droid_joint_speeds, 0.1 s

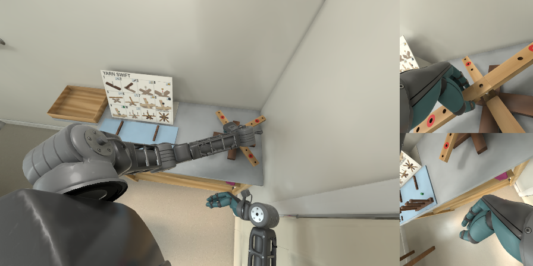R joints 14 14 -49 99 60 -88 54, 252 79 172, -87 36 -33, 46 37 -80, 10, tips 15 34 125, 21 59 125, 4 59 125, -12 60 122. L joints 16 10 -16 81 -23 -96 98, 538 319 108, 7 -1 -100, -8 -100 1, 27, tips 17 -25 124, 23 -68 125, 5 -67 125, -11 -43 56. Torso joints 553. Base. Head 61 62. Camera 192 56 879, 23 41 -88, 87 -49 0

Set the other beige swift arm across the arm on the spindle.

[0.00, 0.00, 0.00, -0.01, 0.00, 0.01, -0.01, 0.90, 0.000, 0.000, 0.000, 0.000, 0.000, 0.000, 0.000, 0.000, 0.000, 0.000, 0.000, 0.000, 0.03, 0.05, -0.07, -0.06, 0.07, 0.03, 0.07, 0.87, 0.000, 0.000, 0.000, 0.000, 0.000, 0.000, 0.000, 0.000, 0.000, 0.000, 0.000, 0.000, 0.005, 0.000, 0.000, 0.00, 0.00, 0.00]
